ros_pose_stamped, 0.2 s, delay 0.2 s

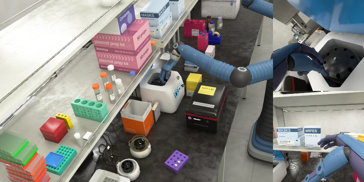R 582 -21 1404, 44 69 -58, 89 -25 37, 116, tips 15 -27 139, 23 111 142, 6 111 142, -11 111 137. L 837 554 1057, 13 11 -99, -27 -95 -14, 28, tips 15 -20 145, 24 -63 142, 6 -63 142, -9 -31 71. Camera 177 2025 2231, 42 -67 -61, -89 -42 -14
right_pose: {position: {x: 0.5819, y: -0.0211, z: 1.4036}, orientation: {x: -0.656, y: -0.601, z: -0.441, w: 0.119}}
right_gripper: {position: 0.1162}
right_thumb: {thumb_x: 0.0150, thumb_y: -0.0270, thumb_z: 0.1387}
right_index: {index_x: 0.0230, index_y: 0.1107, index_z: 0.1422}
right_middle: {middle_x: 0.0061, middle_y: 0.1109, middle_z: 0.1421}
right_ring: {ring_x: -0.0106, ring_y: 0.1115, ring_z: 0.1375}
left_pose: {position: {x: 0.8368, y: 0.5538, z: 1.0568}, orientation: {x: -0.986, y: 0.142, z: -0.059, w: 0.062}}
left_gripper: {position: 0.0277}
left_thumb: {thumb_x: 0.0149, thumb_y: -0.0201, thumb_z: 0.1448}
left_index: {index_x: 0.0236, index_y: -0.0627, index_z: 0.1419}
left_middle: {middle_x: 0.0061, middle_y: -0.0631, middle_z: 0.1423}
left_ring: {ring_x: -0.0087, ring_y: -0.0314, ring_z: 0.0708}

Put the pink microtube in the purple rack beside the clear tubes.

right_pose: {position: {x: 0.5806, y: -0.0212, z: 1.4042}, orientation: {x: -0.655, y: -0.601, z: -0.442, w: 0.119}}
left_pose: {position: {x: 0.8356, y: 0.5527, z: 1.0345}, orientation: {x: -0.988, y: 0.143, z: -0.025, w: 0.057}}
left_gripper: {position: 0.0281}
left_thumb: {thumb_x: 0.0147, thumb_y: -0.0190, thumb_z: 0.1447}
left_index: {index_x: 0.0236, index_y: -0.0628, index_z: 0.1420}
left_middle: {middle_x: 0.0061, middle_y: -0.0631, middle_z: 0.1428}
left_ring: {ring_x: -0.0088, ring_y: -0.0314, ring_z: 0.0708}
